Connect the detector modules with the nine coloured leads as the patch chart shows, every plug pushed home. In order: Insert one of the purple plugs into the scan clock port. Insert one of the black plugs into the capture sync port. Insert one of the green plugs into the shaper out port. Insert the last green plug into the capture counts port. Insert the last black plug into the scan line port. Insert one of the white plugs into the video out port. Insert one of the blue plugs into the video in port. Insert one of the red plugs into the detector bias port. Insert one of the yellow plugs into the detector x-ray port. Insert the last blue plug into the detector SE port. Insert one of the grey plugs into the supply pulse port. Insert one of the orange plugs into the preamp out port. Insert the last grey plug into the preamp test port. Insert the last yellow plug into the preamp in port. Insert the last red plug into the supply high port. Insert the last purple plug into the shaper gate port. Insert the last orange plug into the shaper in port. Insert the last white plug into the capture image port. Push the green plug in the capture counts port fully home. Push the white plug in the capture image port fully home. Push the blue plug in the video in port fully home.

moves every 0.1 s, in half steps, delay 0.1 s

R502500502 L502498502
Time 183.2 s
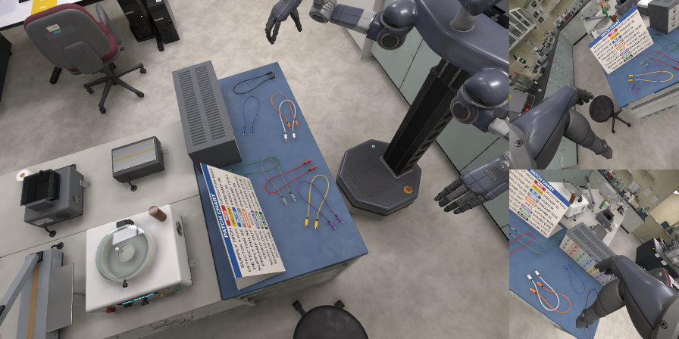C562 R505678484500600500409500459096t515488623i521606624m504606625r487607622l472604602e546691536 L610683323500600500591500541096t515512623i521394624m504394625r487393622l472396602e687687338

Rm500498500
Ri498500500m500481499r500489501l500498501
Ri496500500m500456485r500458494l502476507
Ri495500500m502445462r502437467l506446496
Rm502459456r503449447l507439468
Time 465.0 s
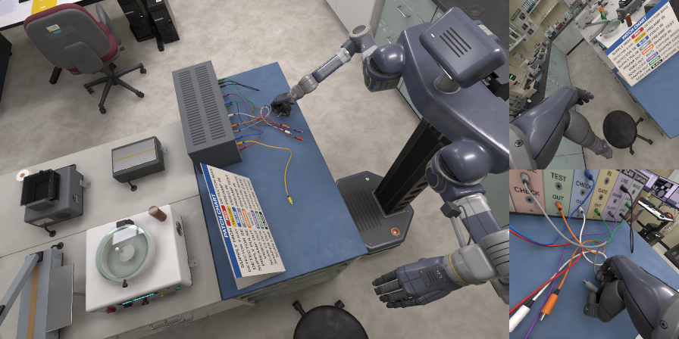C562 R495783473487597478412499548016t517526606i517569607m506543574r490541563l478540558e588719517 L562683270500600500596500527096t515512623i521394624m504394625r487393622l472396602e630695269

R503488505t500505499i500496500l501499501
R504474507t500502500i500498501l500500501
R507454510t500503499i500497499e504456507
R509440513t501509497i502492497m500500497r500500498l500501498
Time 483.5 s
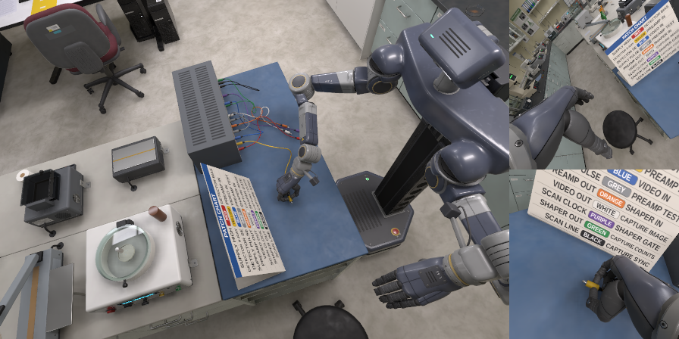C562 R501779360509596475406500467000t518535605i519556607m507543565r490541557l478541552e520723461 L562683270500600500596500527096t515512623i521394624m504394625r487393622l472396602e630695269

R501430569501524496500t501507497i501492496m500501499r500501499e504464545
R499442591502536494500m500501499e513474558
R497456607502544494500t501509495i501490494e520480562
R488468615502552494500t502511494i502489493e525488565
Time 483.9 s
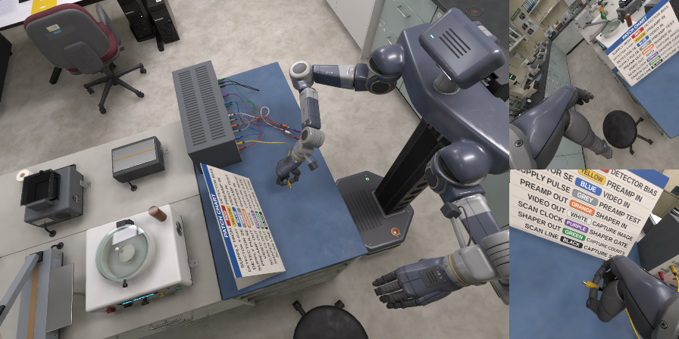C562 R500765373507596474401503485001t518535606i519556608m507545563r490543556l478542551e521715470 L562683270500600500596500527096t515512623i521394624m504394625r487393622l472396602e630695269

R479472619500558492500t502513493i503487492e529492560
R473474617500560492500t502515492i503486491e530494556
R471476618498558491500t502516491i503485490e533492551
R469476618498560491500e533490551
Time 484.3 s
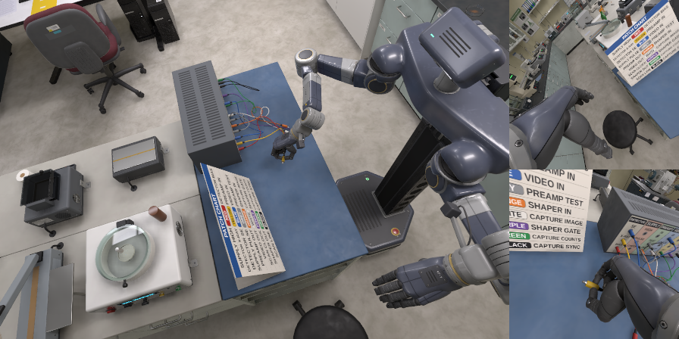C562 R496758398500596472404508526000t518535605i519556607m507545562r490543556l478542551e527713484 L562683270500600500596500527096t515512623i521394624m504394625r487393622l472396602e630695269

R469476618498560493500t502518490i503483489e534492547
R469478618498560493500i503483489e535492545
R467482617496560493500e535498539
R460488611495558495500t503516491i503485490e529500529
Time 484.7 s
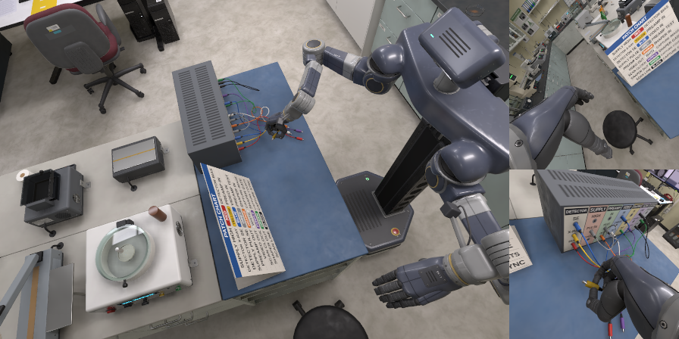C562 R489753424493596471425514565000t518535605i519556608m507545562r490543556l478542551e536711495 L562683270500600500596500527096t515512623i521394624m504394625r487393622l472396602e630695269

R452494603495554496500t502514493i502486492e520500518
R436498588497548497500t502512494i502488493e505498505
R425500574497540497500t501508497i501492496r499501499e487496488
R423498559498528499500t501509496i500491495e482490484
